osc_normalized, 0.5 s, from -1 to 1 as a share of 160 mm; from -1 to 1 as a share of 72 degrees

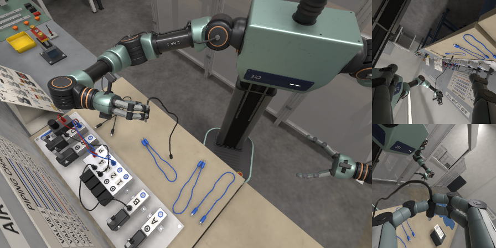R 417 -368 1308, -9 99 -13, 68 16 71, 5, tips 0 -17 129, 12 6 131, -12 6 133. L 302 190 1060, -23 -91 -34, 93 -10 -36, 126, tips 0 75 145, 12 -74 147, -12 -74 147. Base. Camera 701 -197 1780, -50 -11 -86, -25 97 2

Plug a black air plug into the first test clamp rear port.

[0.001, 0.000, 0.000, 0.000, 0.000, 0.000, 1.00, 0.000, 0.000, 0.000, 0.000, 0.000, 0.000, 0.000, 0.000, 0.000, 0.000, 0.002, -0.001, 0.000, 0.000, 0.000, -1.00, 0.000, 0.000, 0.000, 0.000, 0.000, 0.000, 0.000, 0.000, 0.000, 0.135, 0.318, 0.020]
